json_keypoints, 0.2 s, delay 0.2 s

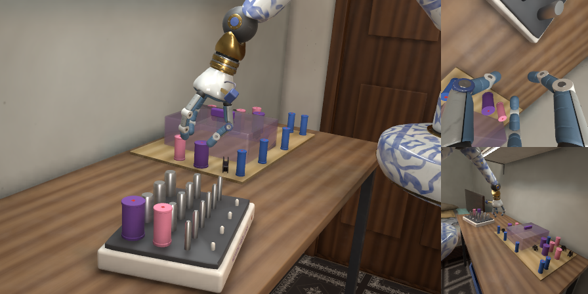R 574 278 130, 23 24 -94, 90 32 30, 53, tips 0 -35 147, 30 17 147, -30 17 146. Base. Camera 36 1164 445, 45 -84 -31, -87 -49 6
{"arm": {"points": [545.8, 249.1, 242.7, 541.0, 266.2, 118.4, 606.8, 289.7, 140.8], "thumb": [0.0, -35.1, 147.1], "index": [29.8, 17.5, 146.9], "middle": [-29.7, 17.2, 146.1]}, "base": [0.0, 0.0, 0.000]}

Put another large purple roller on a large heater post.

{"arm": {"points": [589.6, 154.7, 222.9, 578.8, 178.5, 100.1, 648.0, 195.9, 119.6], "index": [29.9, 17.7, 147.0], "middle": [-29.8, 17.2, 146.1]}, "base": [0.2, 0.1, 0.000]}
